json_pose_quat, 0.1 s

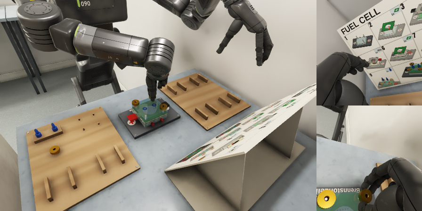R 447 37 59, 0 0 -100, -85 52 0, 20, tips 15 27 124, 24 62 126, 6 62 126, -10 40 66, -22 39 60. L 618 226 235, 0 -1 -100, -94 -33 0, 96, tips 15 12 123, 21 -106 124, 4 -106 125, -13 -107 122, -28 -105 102. Base. Camera 889 -249 446, -63 45 -64, 56 83 3
{"right": {"position": [0.447, 0.037, 0.059], "rotation": [0.002, -0.489, 0.872, 0.001], "gripper": 0.020, "thumb": [0.015, 0.027, 0.124], "index": [0.024, 0.062, 0.126], "middle": [0.006, 0.062, 0.126], "ring": [-0.010, 0.040, 0.066], "little": [-0.022, 0.039, 0.060]}, "left": {"position": [0.618, 0.226, 0.235], "rotation": [0.003, 0.817, -0.577, 0.001], "gripper": 0.096, "thumb": [0.015, 0.012, 0.123], "index": [0.021, -0.106, 0.124], "middle": [0.004, -0.106, 0.125], "ring": [-0.013, -0.107, 0.122], "little": [-0.028, -0.105, 0.102]}, "base": [0.000, 0.000, 0.000]}

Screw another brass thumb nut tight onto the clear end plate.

{"right": {"position": [0.448, 0.036, 0.060], "rotation": [0.004, -0.249, 0.969, 0.004], "gripper": 0.003, "thumb": [0.017, 0.045, 0.120], "index": [0.023, 0.057, 0.123], "middle": [0.006, 0.056, 0.123], "ring": [-0.010, 0.040, 0.063], "little": [-0.021, 0.040, 0.058]}, "left": {"position": [0.618, 0.225, 0.235], "ring": [-0.013, -0.106, 0.122]}}
